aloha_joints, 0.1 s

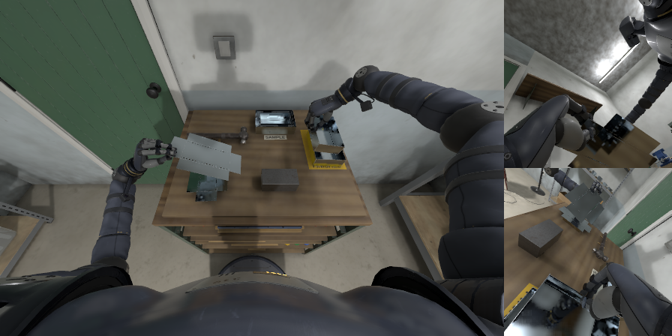R joints 89 37 -105 51 -42 70 94, 633 -249 142, 0 0 -100, 3 100 0, 0, tips 15 39 124, 22 51 125, 6 51 124, -10 42 56, -22 42 51. L joints 7 24 11 79 147 -91 -87, 452 247 209, 20 -98 -3, -1 3 -100, 0, tips 15 -41 123, 23 -53 125, 7 -52 125, -10 -43 56, -22 -42 51. Torso joints 796. Base. Head 0 56. Camera 121 0 616, 56 0 -83, 0 -100 0
[0.127, 0.413, 0.192, 1.387, 2.560, -1.590, -1.519, 0.00, 0.015, -0.041, 0.123, 0.023, -0.053, 0.125, 0.007, -0.052, 0.125, -0.010, -0.043, 0.056, -0.022, -0.042, 0.051, 1.546, 0.640, -1.837, 0.895, -0.739, 1.226, 1.638, 0.00, 0.015, 0.039, 0.124, 0.022, 0.051, 0.125, 0.006, 0.051, 0.124, -0.010, 0.042, 0.056, -0.022, 0.042, 0.051, 0.796, 0.000, 0.000, 0.000, 0.001, 0.977]

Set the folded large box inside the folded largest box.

[0.114, 0.398, 0.189, 1.418, 2.552, -1.572, -1.520, 0.00, 0.018, -0.071, 0.107, 0.019, -0.034, 0.114, 0.004, -0.030, 0.108, -0.010, -0.043, 0.055, -0.022, -0.042, 0.051, 1.556, 0.650, -1.848, 0.915, -0.752, 1.214, 1.656, 0.00, 0.018, 0.065, 0.111, 0.020, 0.039, 0.119, 0.005, 0.040, 0.119, -0.010, 0.043, 0.055, -0.021, 0.042, 0.051, 0.796, 0.000, 0.000, 0.000, 0.003, 0.976]
